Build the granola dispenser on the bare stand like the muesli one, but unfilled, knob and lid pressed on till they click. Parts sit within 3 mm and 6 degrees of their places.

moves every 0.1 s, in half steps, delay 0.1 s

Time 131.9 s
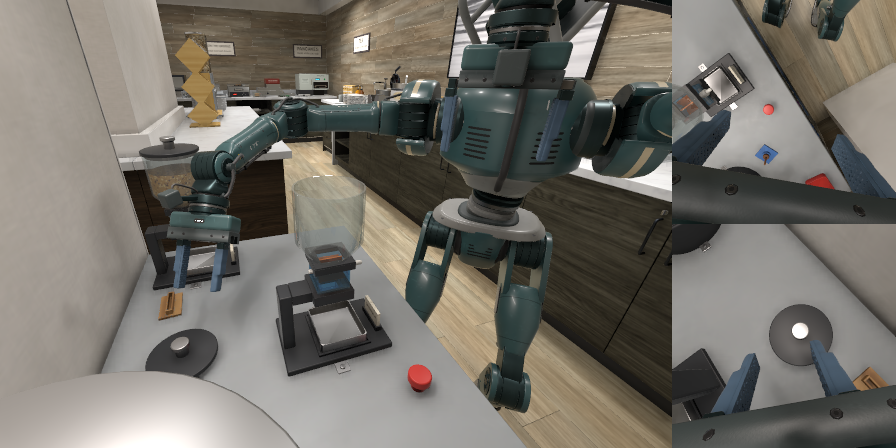C526 R439587352487583445402499521056e474525450 L555523353500600500589500454110e627486337

R476558476496526499500
R490534484497514501500
R498516493499506502500
hold
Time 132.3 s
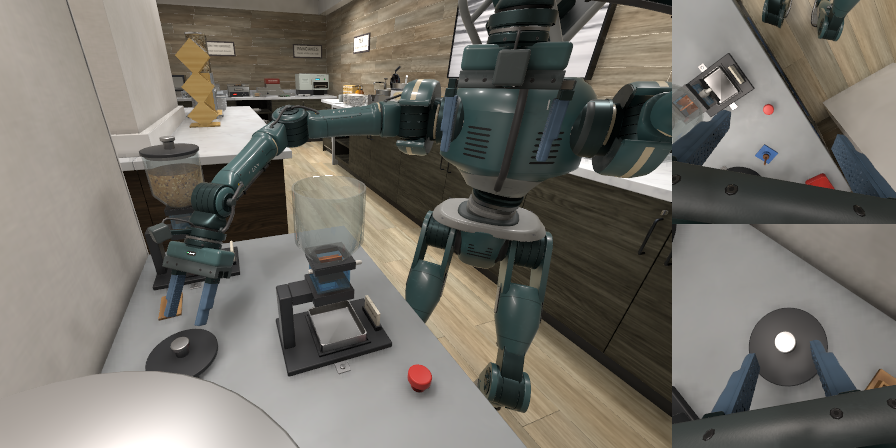C526 R435595349480582446406500534056e474527444 L555523353500600500589500454110e627486337

hold
hold
R497514491
R493530481501498498500
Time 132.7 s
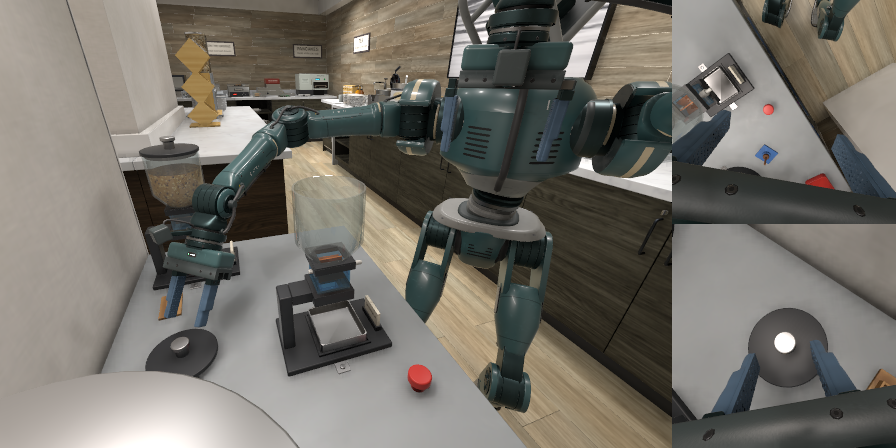C526 R435596348480582446406500534056e475528443 L555522353500600500589500454110e627486337

R493538477
R493538477
R494534479
R495532484
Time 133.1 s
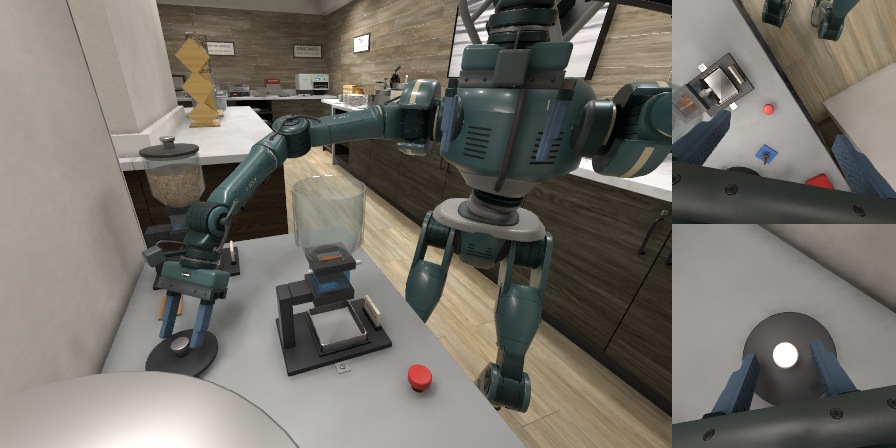C526 R433604343482582446406501533056e476533435 L555522353500600500589500454110e627486337

R497520491
hold
hold
R500498500500500500460
R500500500500500500460
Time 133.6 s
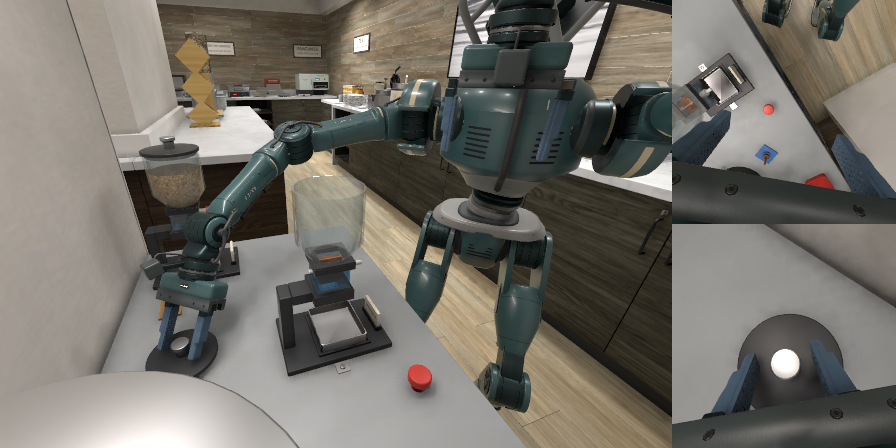C526 R433607342482582446406501533056e477535433 L555522353500600500589500454110e627486337

R500500500500500500460
hold
R500500500500500500460
R500500500500500500460
R500500500500500500466
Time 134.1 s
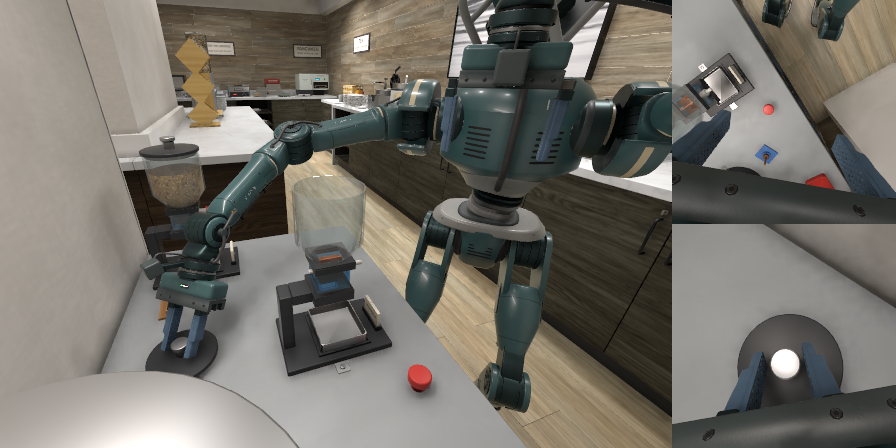C526 R433607342481582446406501533030e477535433 L555522353500600500589500454110e627486337

hold
hold
hold
R500478500
R500454500500498500500
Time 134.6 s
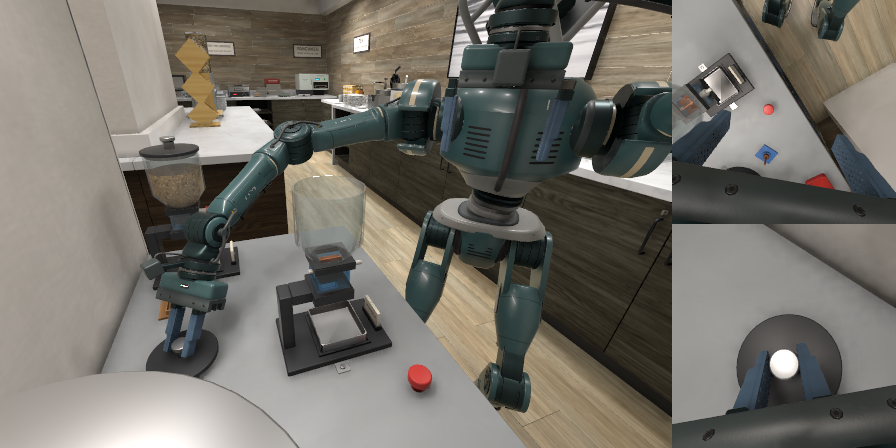C526 R433607342482582446406500533028e477534433 L555522353500600500589500454110e627486337

R504426499500490500500
R511406499500480500500
R519390500500472500500
R523382501500468500500
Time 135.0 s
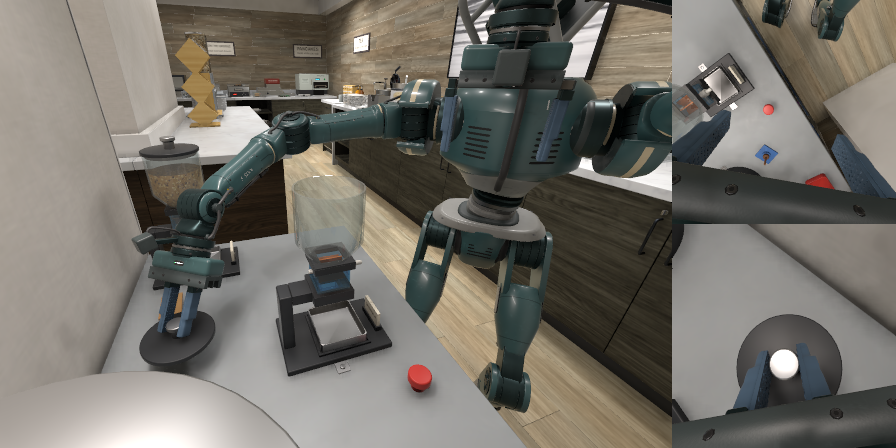C526 R434589342487582444403500523028e475526438 L555523353500600500589500454110e627486337

R528384503500464500500
R535382503500460500500
R540386507500458500500
R548388509500456500500
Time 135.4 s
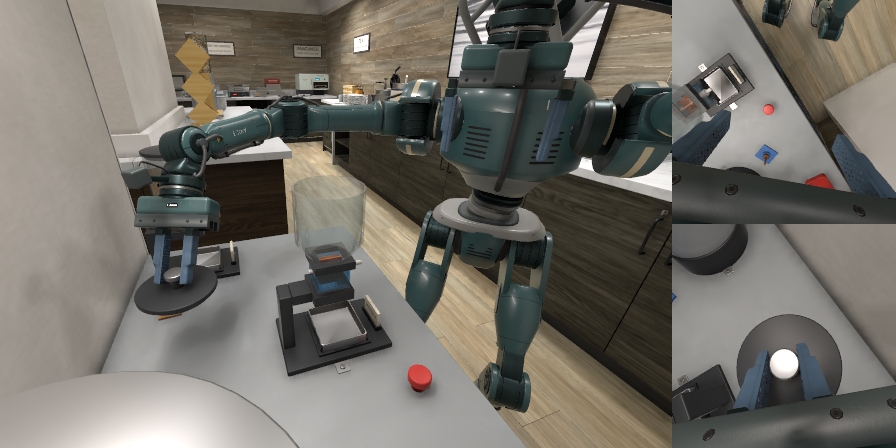C526 R441563343502582443400499495028e475519441 L555522353500600500589500454110e627486337

R556392510500452500500e504460489
R565394513501446498500
R572402517500444500500
R582406520500442500500
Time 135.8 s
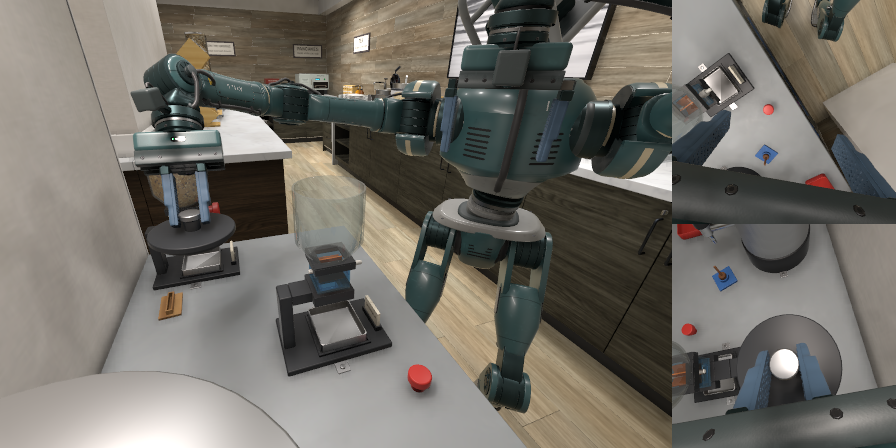C526 R454540346524582448409499458028e476511438 L555523353500600500589500454110e627486337

R591418523500440500500
R600430524501438498500
R607448528503438499500
R613466528502438501500
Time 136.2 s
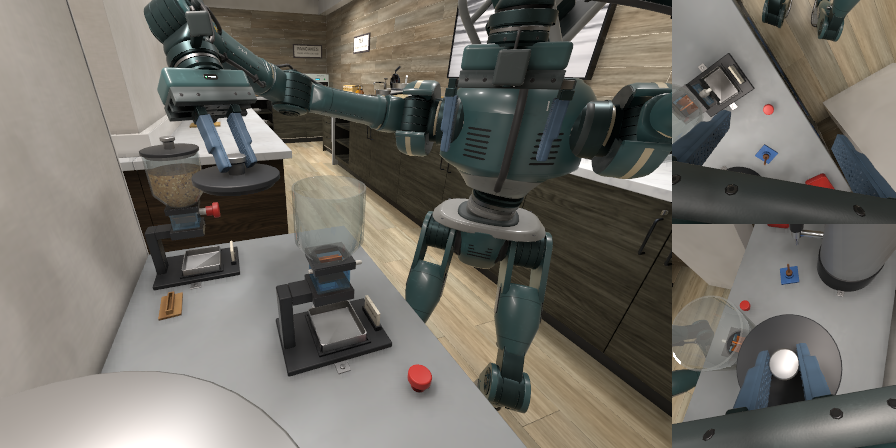C526 R475523351544582463437499422028e478506435 L555522353500600500589500454110e627486337

R611492527500442500500e502496494
R601514524501448498500e500506494
R573528515501462498500e499510496
R544530506501476498500
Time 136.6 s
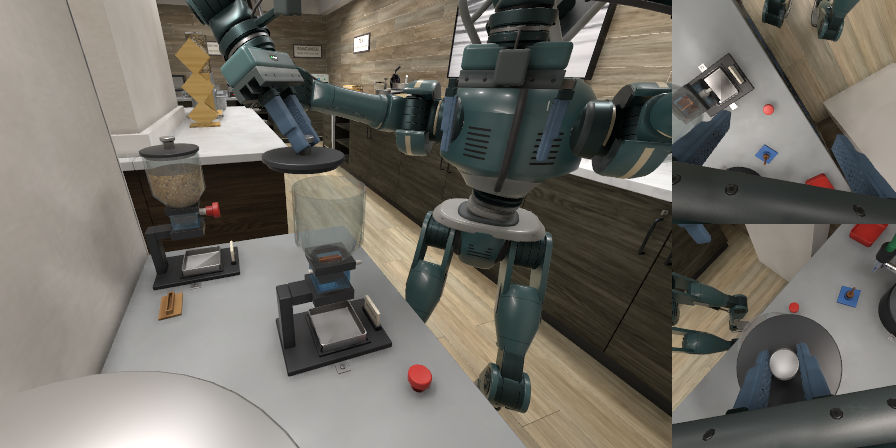C526 R497522357554583484474499404028e478507434 L555523353500600500589500454110e627486337

R520518502
R506508500
R500502500500500500500
hold
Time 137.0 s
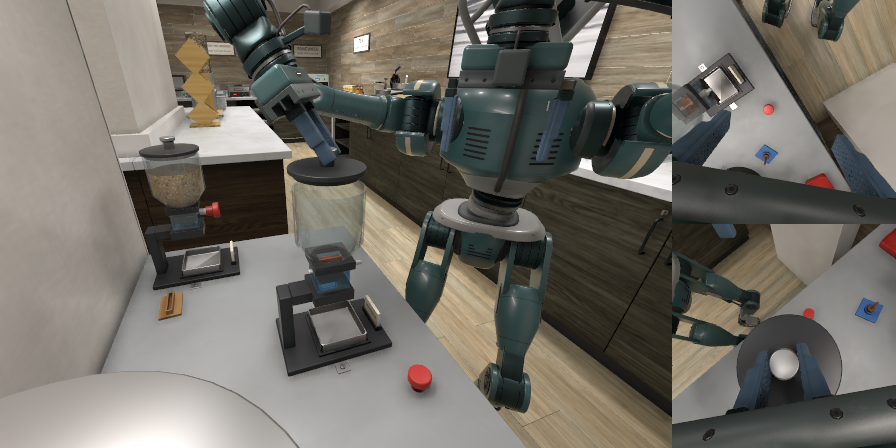C526 R501525357556582488481499402028e478508433 L555522353500600500589500454110e627486337

R501502498
R502510501
R503518503
R503522503500502500500
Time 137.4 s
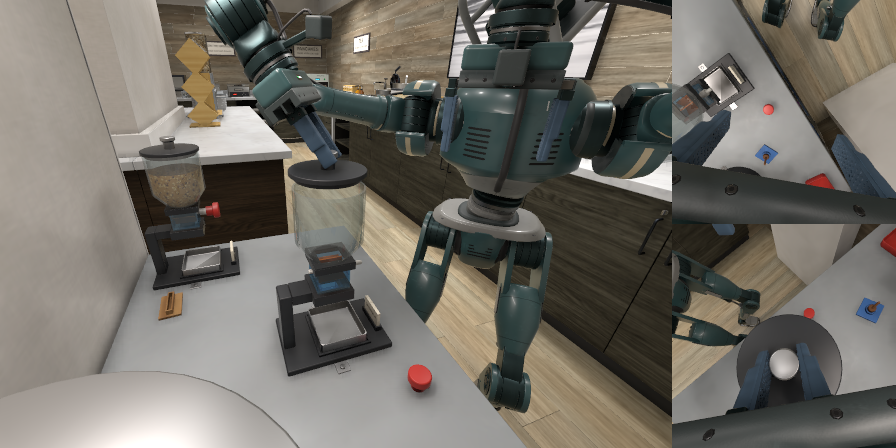C526 R501527358556582488481499402028e477509434 L555522353500600500589500454110e627486337

R502520501
R500518500
R500516500
R500510500
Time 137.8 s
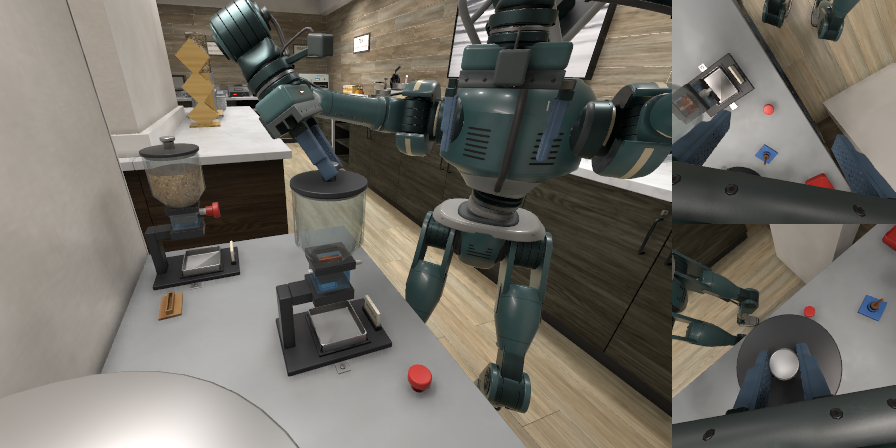C526 R501531358556582488480499402028e477510435 L555522353500600500589500454110e627486337

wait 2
R500510500
R501516498
R501522498
R503528499
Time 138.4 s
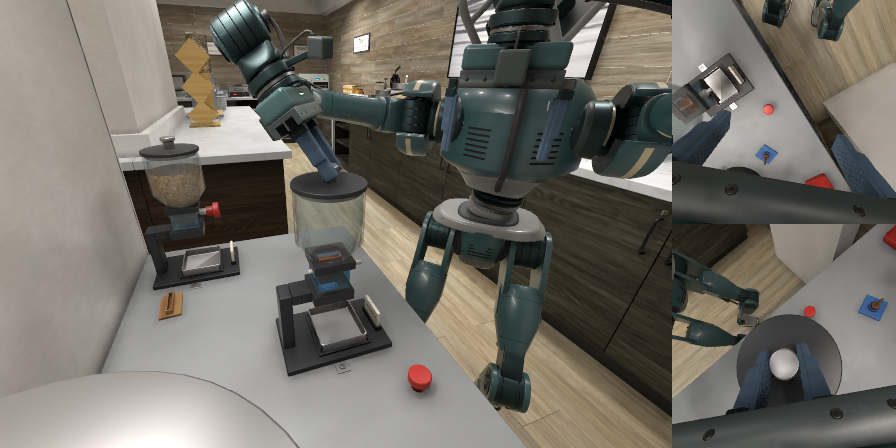C526 R502531358556582488480499402028e477510435 L556522353499600500589500454110e627486337

R503534499
R503538499
R503540499
hold
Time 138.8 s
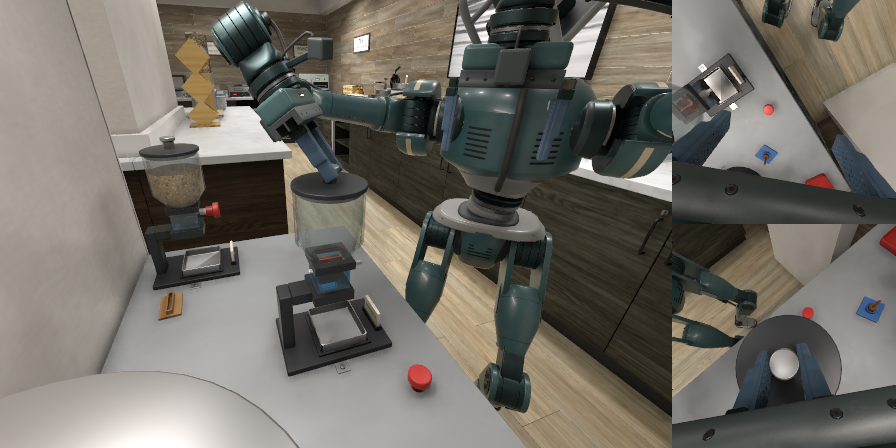C526 R502531358556582486480497402028e476511436 L556522354499600500589500454110e627486337

hold
R500526500
R500516500
R500506500
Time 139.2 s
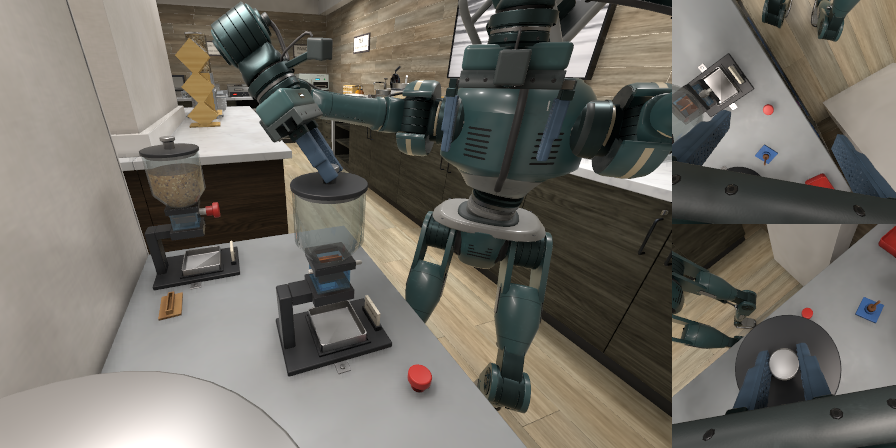C526 R502531357556582486480497402028e476511436 L556523353499600500589500454110e627486337

R499500502
R499496502
R499492502
hold
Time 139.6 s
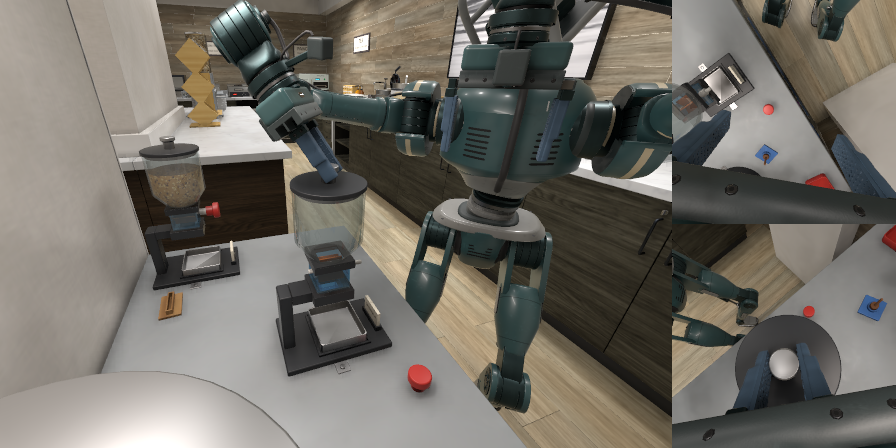C526 R501531357555582488480499402028e477511435 L555522353500600500589500454110e627486337

hold
hold
R500502500
R500506500500500500519
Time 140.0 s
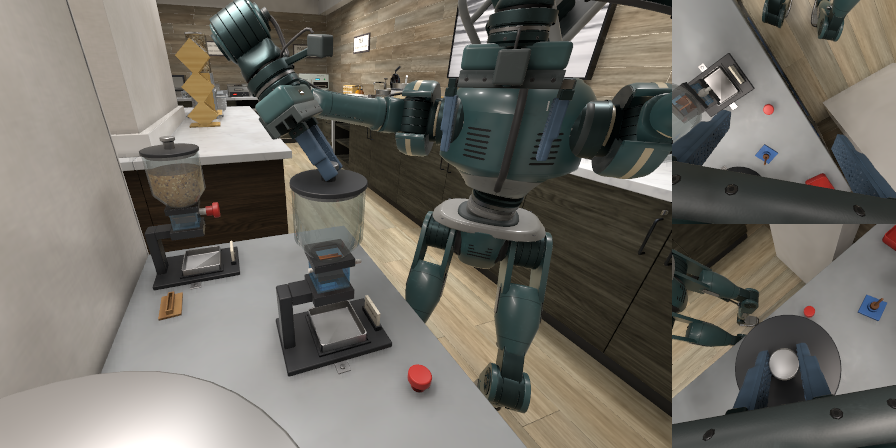C526 R501531357555582488480499402028e477511435 L555522353500600500589500454110e627486337

hold
hold
R500502500
R500500500 L501504498502498501460
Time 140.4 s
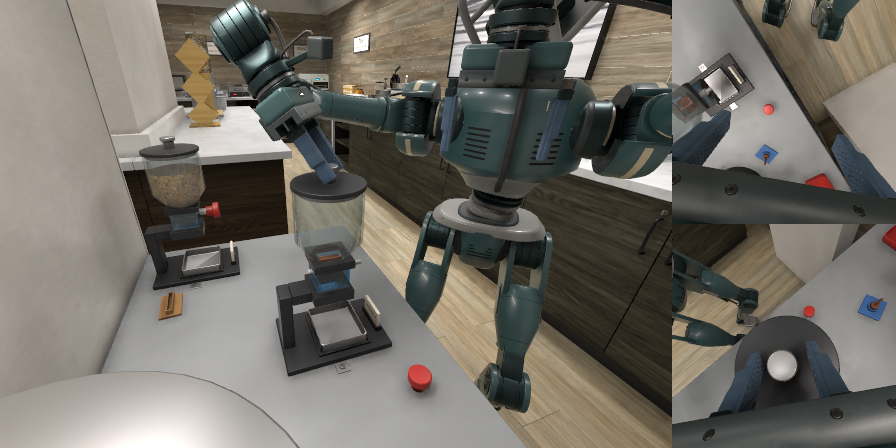C526 R501531358555582488480499402047e477511435 L555522353500600500589500454110e627486337

R493484502 L497520495506488502460
R487466502 L494540487511476504460
R484452503 L488566477520460509468
R486444510 L485586470527446513500
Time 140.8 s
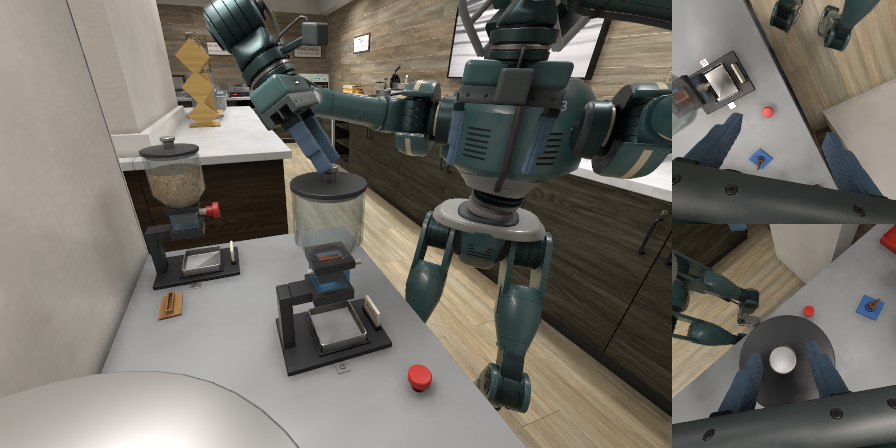C526 R499525358555582488480499402047e477508434 L554531351495600508595507471078e629492333

R513442531e501472515 L483598467532438512500
R543448556 L482602465534434513500
R566464570 L481598467533432515500
R578480571 L482598465533432515500e550568476
